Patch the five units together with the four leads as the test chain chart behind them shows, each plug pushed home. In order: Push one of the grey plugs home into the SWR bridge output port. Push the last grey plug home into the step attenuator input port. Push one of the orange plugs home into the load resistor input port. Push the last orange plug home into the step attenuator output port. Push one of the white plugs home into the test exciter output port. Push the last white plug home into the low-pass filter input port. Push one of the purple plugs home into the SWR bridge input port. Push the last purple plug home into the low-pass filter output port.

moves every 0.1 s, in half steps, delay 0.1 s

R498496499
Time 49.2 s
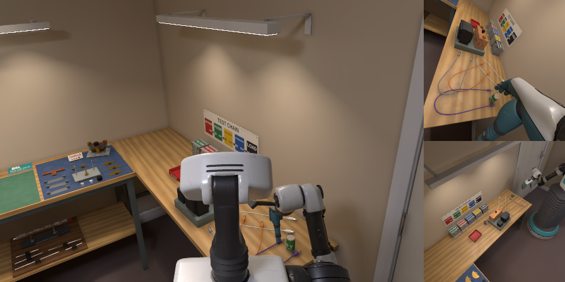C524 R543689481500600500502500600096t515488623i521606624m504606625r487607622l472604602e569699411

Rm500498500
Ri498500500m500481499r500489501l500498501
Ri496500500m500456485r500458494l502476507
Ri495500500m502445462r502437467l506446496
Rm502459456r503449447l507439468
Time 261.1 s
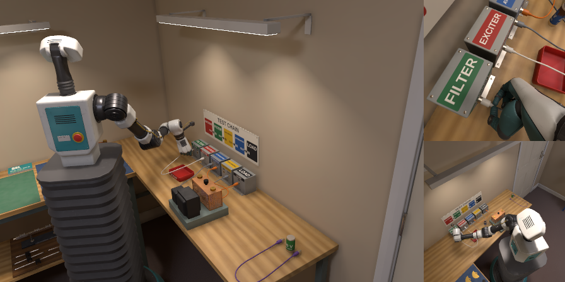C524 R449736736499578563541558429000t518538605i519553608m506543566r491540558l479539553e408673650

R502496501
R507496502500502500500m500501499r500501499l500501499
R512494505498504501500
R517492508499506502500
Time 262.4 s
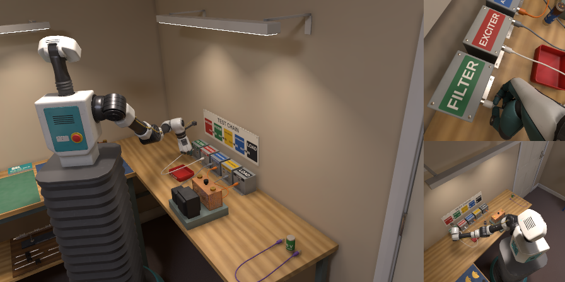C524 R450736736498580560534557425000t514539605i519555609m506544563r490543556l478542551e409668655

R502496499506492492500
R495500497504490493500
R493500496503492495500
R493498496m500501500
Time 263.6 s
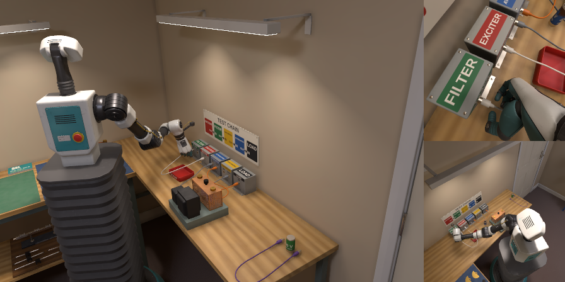C524 R449737736499578563542558430013t517527607i517567608m506543571r490540565l478540557e409673650

Ri500499500l500500502
hold
hold
R496474493501498496500t500499500i500501500
R494452485502494491500
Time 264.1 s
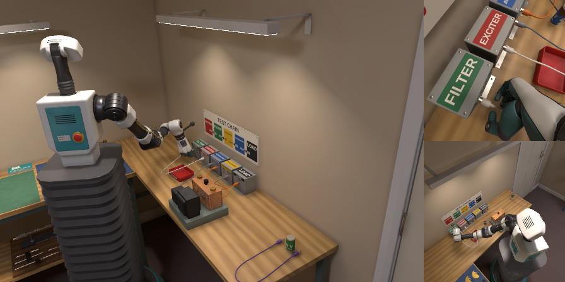C524 R449737736499578563542558430012t517528606i517566608m506543574r490540566l478540559e409673650

R500438469502486483500
R508440452502482477500
R514448438500480471500
R519456433498480469500
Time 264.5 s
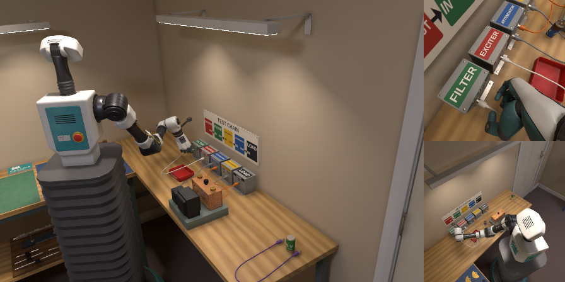C524 R450727731502577564553554434013t517527606i517567608m506543574r490540566l478540559e410679640

R524462429495480468500
R525464431493480467500
R523466434491480467500
R521464434489480468500
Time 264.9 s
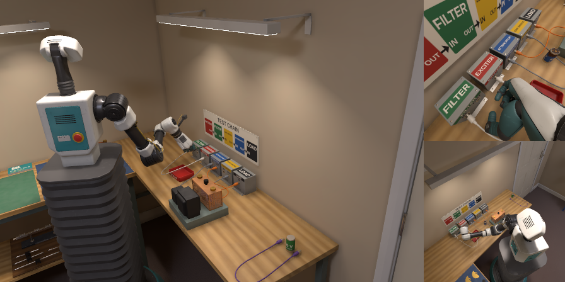C524 R454720719508577563569541440013t517527606i517567608m506543574r490540566l478540559e414685625

R521464434487482468500
R522464436485484469500
R523466438485484469500
R523466438483484469500
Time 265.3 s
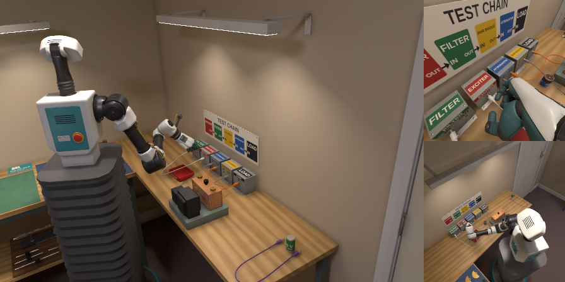C524 R460713704519580558584517449013t517527606i517567608m506543574r490540566l478540559e418686612

R522466436481486470500
R522466436480488470500
R522466436480488470500
R522466436480490470500
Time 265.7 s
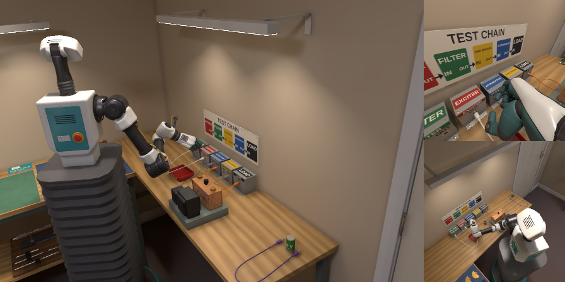C524 R465707693528581551590496456013t517527606i517567608m506543574r490540566l478540559e424685599

R522464436478492473500
R521466438481492474500
R512476461487494483500
R504490484
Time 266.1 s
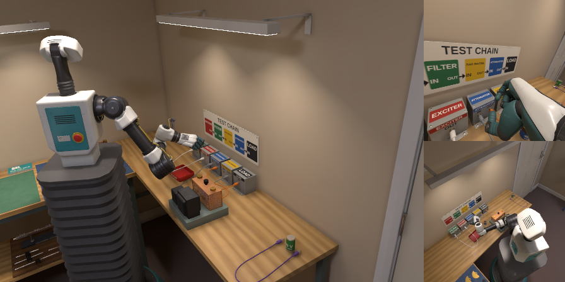C524 R471700678542581541589471466013t517527606i517567608m506543574r490540566l478540559e433679588

hold
hold
R497498503
hold
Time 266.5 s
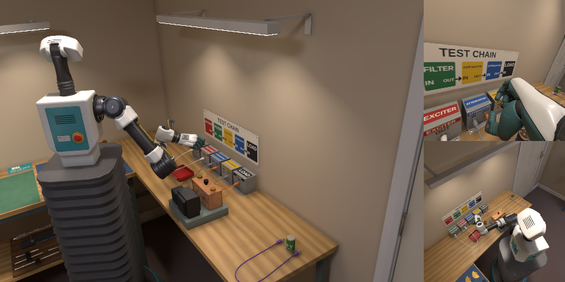C524 R472699676544580540589467468013t517527606i517567608m506543574r490540566l478540559e435677586

hold
hold
R497500503
hold
hold
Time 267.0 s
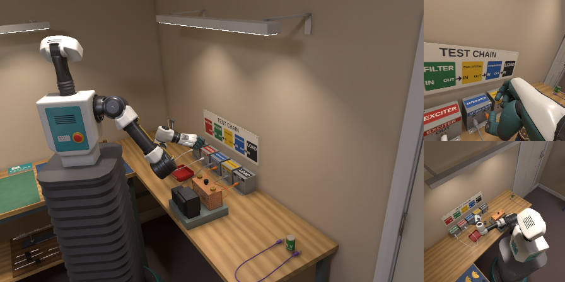C524 R471699676544580540589467468013t517527606i517567608m506543574r490540566l478540559e434678586

hold
hold
B498499500
B496497499
B493496499
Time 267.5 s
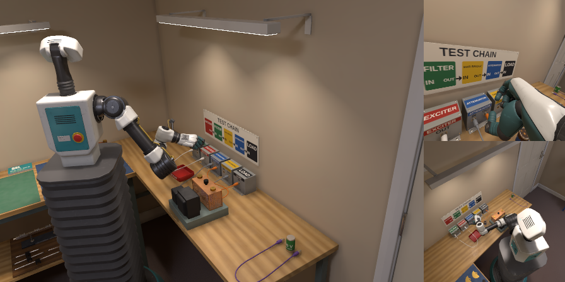C524 R472699676544580540589467468013t517527606i517567608m506543574r490540566l478540559e434678586

B490494499
B486492498
B483490498
B481489498
